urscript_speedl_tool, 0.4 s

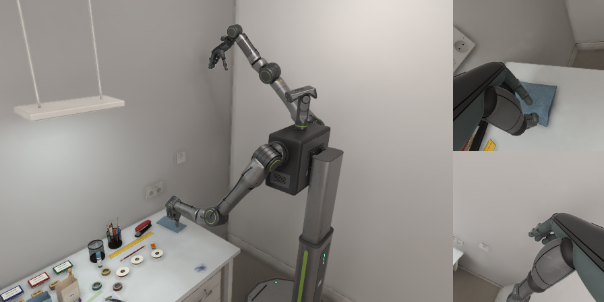R -49 179 1974, 0 100 1, -76 -1 65, 114, tips 18 -13 147, 25 124 148, 5 125 149, -15 125 145, -33 123 122. L -296 1153 1653, 0 100 0, 18 0 -98, 8, tips 18 -37 148, 18 -73 149, 8 -52 88, -12 -48 79, -25 -47 71. Camera 1950, 1 36 93, 100 -3 0

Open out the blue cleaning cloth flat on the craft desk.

speedl(in_tool([0.000, 0.001, 0.001, 0.00, 0.00, 0.00]), a=5) # right
rq_move(0) # right
set_thumb([0.000, 0.000, 0.000]) # right
set_index([0.000, 0.000, 0.000]) # right
set_middle([0.000, 0.000, 0.000]) # right
set_ring([0.000, 0.000, 0.000]) # right
set_little([0.000, 0.000, 0.000]) # right
speedl(in_tool([0.001, 0.003, 0.056, 0.00, 0.00, 0.00]), a=5) # left
rq_move(237) # left
set_thumb([0.000, 0.000, 0.000]) # left
set_index([0.000, 0.000, 0.000]) # left
set_middle([0.000, 0.000, 0.000]) # left
set_ring([0.000, 0.000, 0.000]) # left
set_little([0.000, 0.000, 0.000]) # left
